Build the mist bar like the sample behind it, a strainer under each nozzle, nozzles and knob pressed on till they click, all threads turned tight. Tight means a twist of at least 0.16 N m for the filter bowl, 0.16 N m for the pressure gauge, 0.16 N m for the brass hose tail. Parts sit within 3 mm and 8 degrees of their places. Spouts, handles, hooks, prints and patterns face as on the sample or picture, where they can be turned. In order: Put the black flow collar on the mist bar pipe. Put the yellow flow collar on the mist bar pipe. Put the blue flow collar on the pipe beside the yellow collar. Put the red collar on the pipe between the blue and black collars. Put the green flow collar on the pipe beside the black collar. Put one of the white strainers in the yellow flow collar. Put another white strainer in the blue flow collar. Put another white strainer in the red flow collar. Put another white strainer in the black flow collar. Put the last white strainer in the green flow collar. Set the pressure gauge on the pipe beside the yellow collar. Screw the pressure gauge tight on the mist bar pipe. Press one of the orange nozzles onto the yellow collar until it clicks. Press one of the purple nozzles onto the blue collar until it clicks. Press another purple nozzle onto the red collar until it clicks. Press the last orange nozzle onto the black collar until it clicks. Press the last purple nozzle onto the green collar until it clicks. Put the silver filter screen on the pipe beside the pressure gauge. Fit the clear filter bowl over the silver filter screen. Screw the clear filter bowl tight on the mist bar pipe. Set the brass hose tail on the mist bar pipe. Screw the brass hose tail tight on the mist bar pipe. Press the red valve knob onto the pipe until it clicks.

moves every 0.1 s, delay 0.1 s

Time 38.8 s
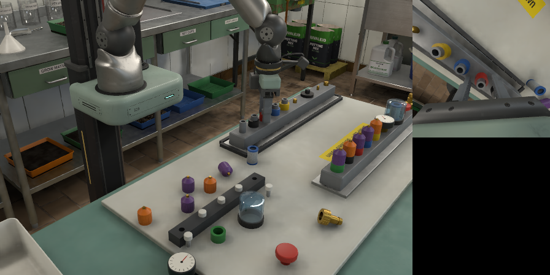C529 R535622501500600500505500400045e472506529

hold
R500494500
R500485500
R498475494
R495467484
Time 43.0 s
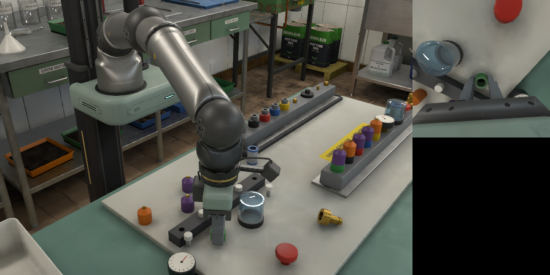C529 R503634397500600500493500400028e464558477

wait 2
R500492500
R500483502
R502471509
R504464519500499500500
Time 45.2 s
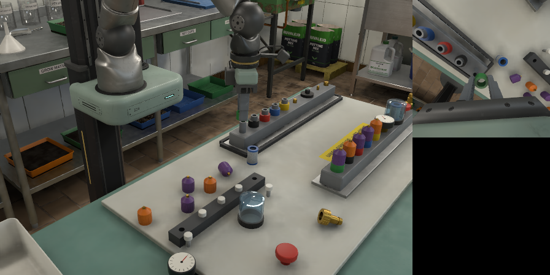C529 R519612482500600499505499400028e460501526

R501505505
hold
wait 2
R500501500
R500502500
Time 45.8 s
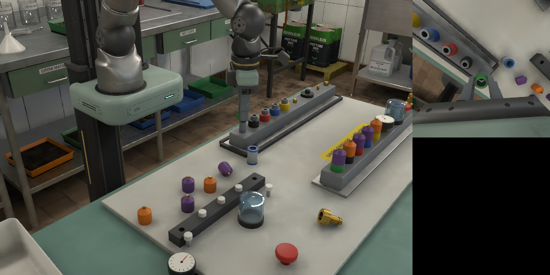C529 R519614483500600500505500400028e460501526

R501503499
R501504499
R500505500
R500506501
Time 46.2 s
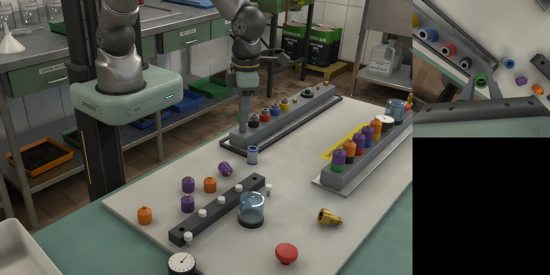C529 R520615483500600500505500400028e461502525

R500506500
R500506500
R499506500
R500505500
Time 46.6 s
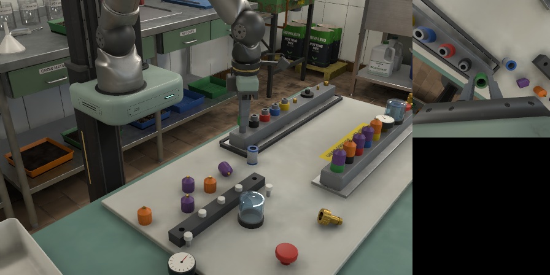C529 R519618483500600500505500400028e462503524

R500505500
R500506500
R500506500
R500506500
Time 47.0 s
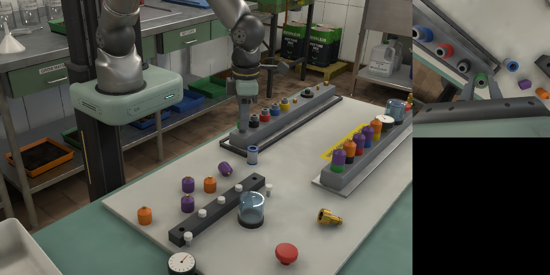C529 R520620483500600500505500400028e463504523

R500505500
R500505500
hold
R499501500
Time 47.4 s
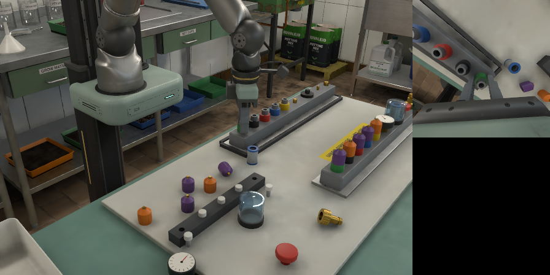C529 R520623483500600500505500400028e464504522

hold
hold
R501500500500500500510
R501500500500500500508
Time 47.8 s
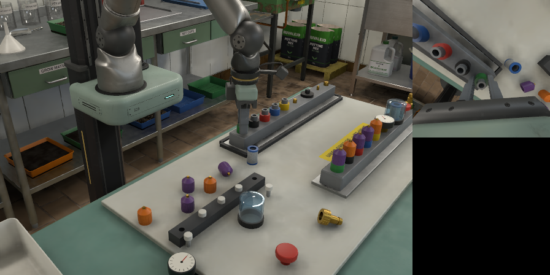C529 R519623483500600500505500400028e464504522

R500500500
hold
R500499500
R500492500
R500483499
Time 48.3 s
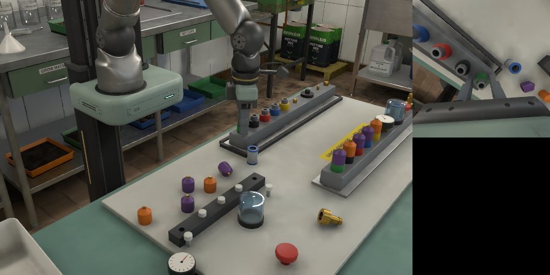C529 R519622483500600500505500400036e463504523

R501472494500501500500
R502465488500503500500
R505471475500505500500
R507484461500506500500
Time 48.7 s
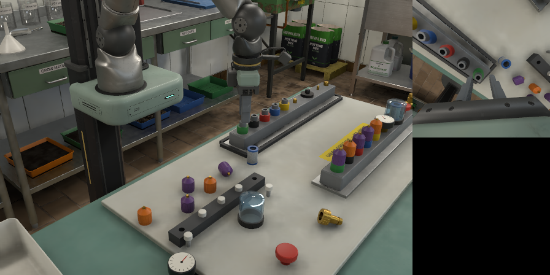C529 R520609479500600500502500400036e460502525

R508499453500507500500
R508509452500507500500
R509515452500507500500
R509519452500507500500
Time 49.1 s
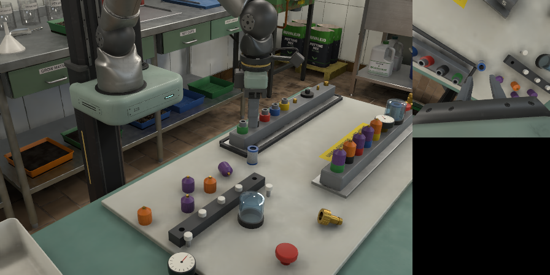C529 R524609459500600500492500400036e467512512

R509520454499507500500
R508520455499506500500
R507520458499505500500
R506519464500504499500
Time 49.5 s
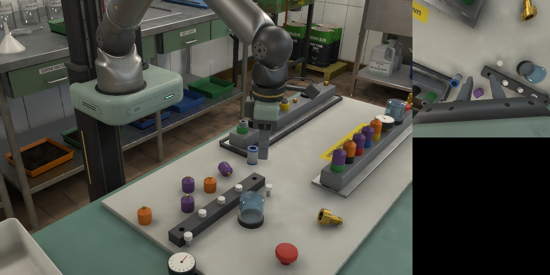C529 R528618438499600500482500402036e473528499

R505516477500502499500
R502512489
R501506497499500500500
R500502499
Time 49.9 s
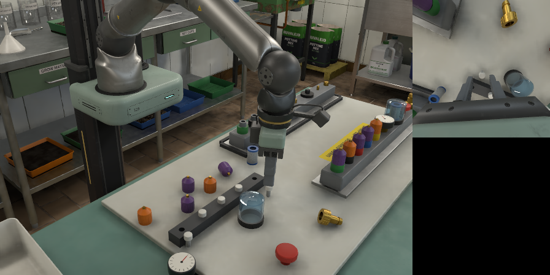C529 R530625430500600500479500402036e475535495

hold
hold
R501505500500500500497
R501510500
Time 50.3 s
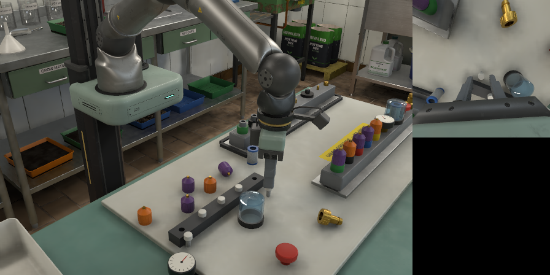C529 R530625430500600500479500402036e476535495

R500511500
R500509500
R500505500
R500502500
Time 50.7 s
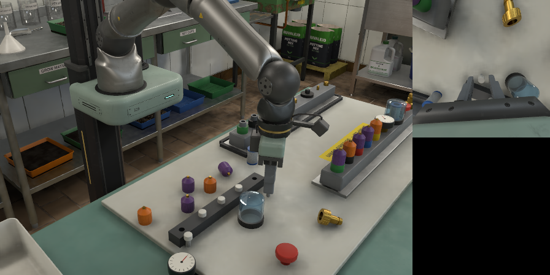C529 R530629430500600500479500402033e476537494

hold
hold
R500500500500500500468
hold
hold
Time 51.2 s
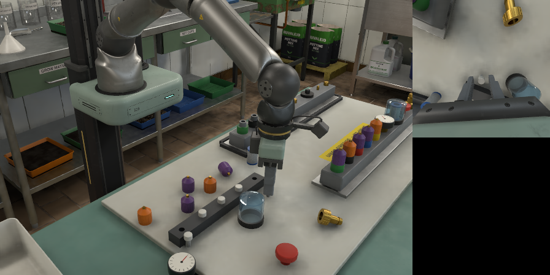C529 R530629430500600500479500402014e476537494

hold
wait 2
R500487500
R501473502
R503467513
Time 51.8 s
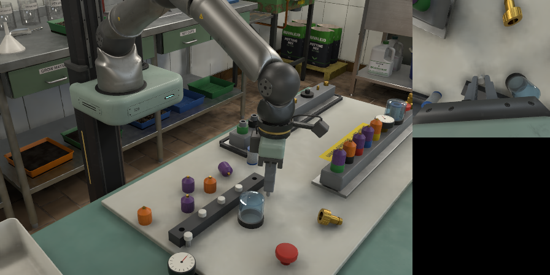C529 R530624430500600500479500402014e475534495

R507470526
R510478540
R513486549
R514492552
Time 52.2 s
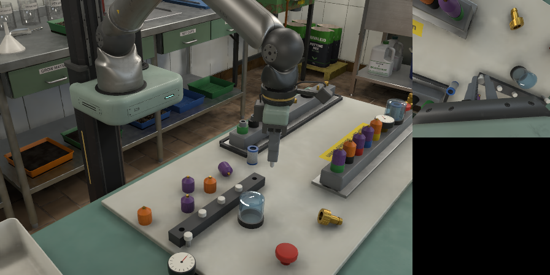C529 R533614443500600500479500402014e474522506

R513494552
R513495552
R514495553
R514495553
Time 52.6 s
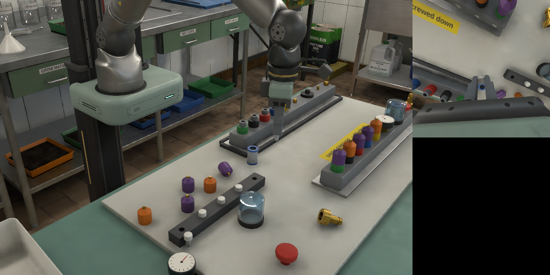C529 R540611470500600500479500402014e474513518

R514495552
R514494552
R514494553
R514495553
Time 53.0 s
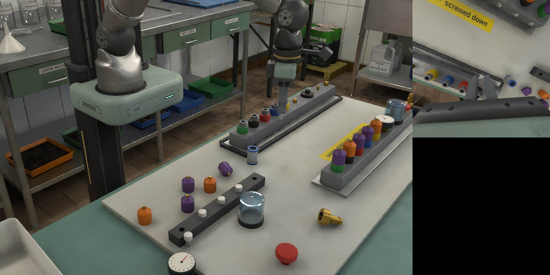C529 R545609490500600500479500402014e474507530

R513495552
R512497549
R511499543
R508504528
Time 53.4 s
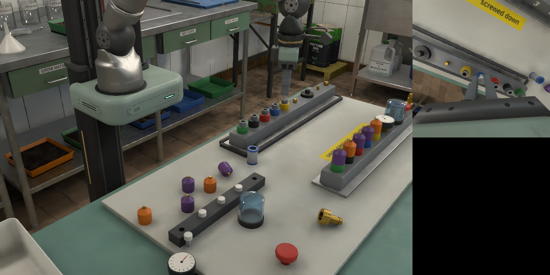C529 R550608515500600500479500402014e475505538

R504506514
R501505505
hold
hold
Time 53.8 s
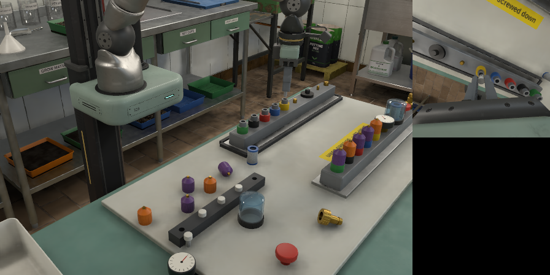C529 R551609519500600500479500402014e476505540

R500500500
hold
R500501500
R500503500
R500504500
R500505500
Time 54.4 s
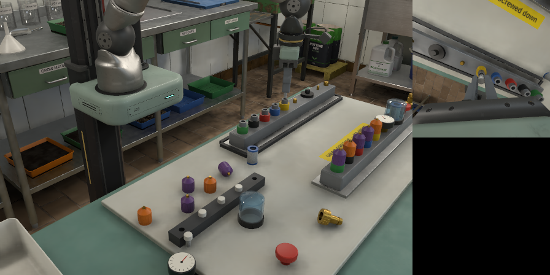C529 R551611519500600500479500402014e477505539

R500506500
R500506500
R500505500
R500505500
